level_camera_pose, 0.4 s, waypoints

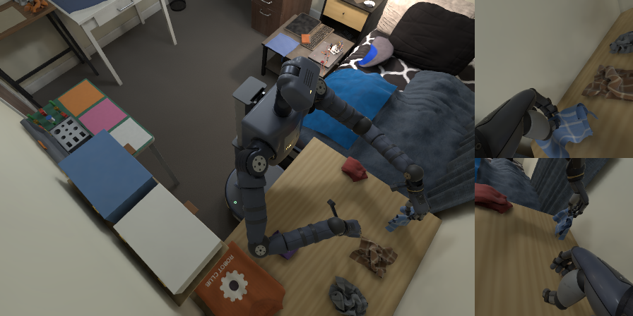R 467 1217 221, 4 100 0, 99 -4 11, 41, tips 15 19 124, 21 75 125, 4 75 126, -13 75 122, -27 77 109. L 759 1185 274, 8 98 -19, -34 21 92, 0, tips 16 -43 123, 22 -57 126, 4 -57 125, -13 -52 122, -28 -54 109. Base. Camera 1310, -3 90 44, 100 3 0
R617804305504600500599496511041t500500500i500500500m500500500r500500500l500500500 L690796319508598481466521592000t500500500i500500500m500500500r500500500l500500500 B500500500

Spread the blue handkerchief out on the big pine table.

Rr500499500 L690797319508598481465521591000t504473486i498519492m500508496
